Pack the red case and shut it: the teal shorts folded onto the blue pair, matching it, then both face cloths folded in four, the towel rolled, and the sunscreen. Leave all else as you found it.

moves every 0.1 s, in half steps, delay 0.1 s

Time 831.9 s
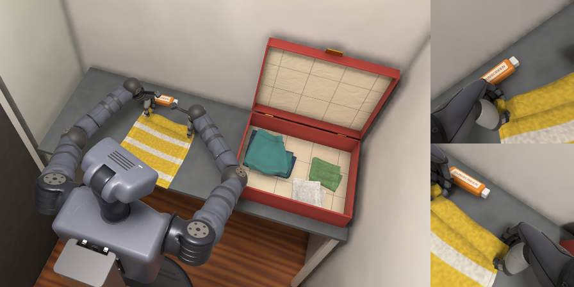C556 R499860505479595477529529591031t515524624i521570625m504570626r487570622l472572609e538809421 L452861529503595470471472409020t516468623i521432625m504433625r488435622l473433609e392815459

Lt500503501
Lt500502501
R500500500t500501500i500499500m500498500r500499500l500499500 Lt500503501
R501500502497500499500t500505500i500495500m500494500r500494500l500495500 L501500502498500501500t500497499i500502500m500501500l500501500
R503502505493500500500 L503498505495500503500t501491498i500505500m500503500r500501500
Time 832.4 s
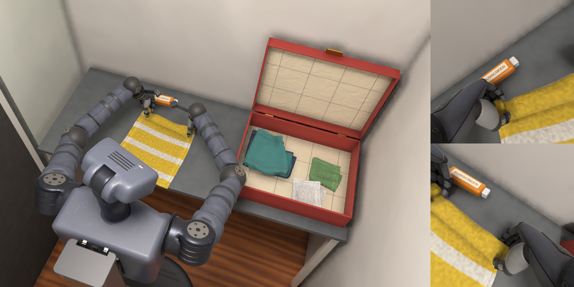C556 R499860504479595476529529591030t515524624i521569625m504569626r487570622l472572609e538809421 L452861529503595469471471409025t515472624i521432625m504433625r488436622l472434609e393815459

Rt500502500i500498500m500499500l500495500 L503498505t501488497i499506499
R499502503500500500500t501512497i500494498m500496498r500494500l500494500 L502500503500500500500i499505499m500503500r500501500l500501500
R500502500504500499500t502521493i499489497m500493497l500494500 L500502500503502498500t500495499i500504499m500502500r500502500l500502500
R499504498508500497500t501520493 L499500498508502497500t500499500r500502500l500502500
R501504497509500496500t500510497i500495499r500498500 L499502496509500496500t500501501i500502500m500501500r500503500l500502500
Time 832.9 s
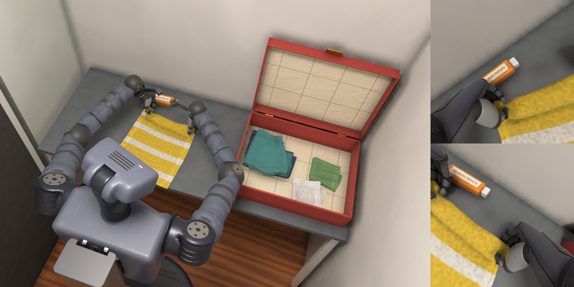C556 R500861505480595475529530591006t516539621i521560624m504560624r487560622l472562609e537809421 L452861530502595469470471409008t516461621i521437624m504437624r488438622l472436609e393815460

R499506496511500498500t500504499i500497499m500499500r500498500l500498500 L499506496509498496500t500502501i500500501l500502500
R498508497511500498500t500501500i500498500m500500501 L499506498509500496500t500503501
R499508498509500496500t500499501i500499500r500498500l501498500 L499508498511500498500t499503501r500501500l500502500
R499506498508500497500t499497501i500499500 Lr500501500
R499504498t499497501l500499500 L499506498502500499500
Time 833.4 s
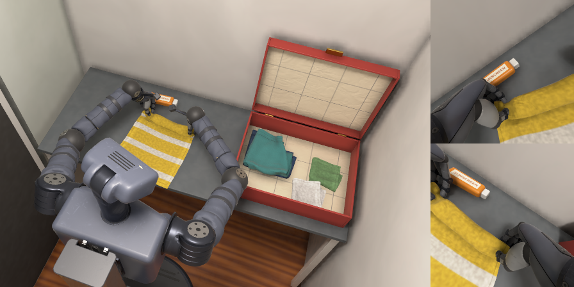C556 R499862505483597484530520593008t516538622i521561625m504561625r487558622l472560609e541811418 L452862529505597478470480407011t516464623i521438625m504438625r488441622l472439609e389818457

Rt499497501i500500501m500499500r500499500l500499500 L500504500r500501500
Rt499497501 Lt500502501
Lt500503501i500499500
Rr500499500l500499500 Lt500503501
R500502500 Lt499504501
R500504500 L502504499
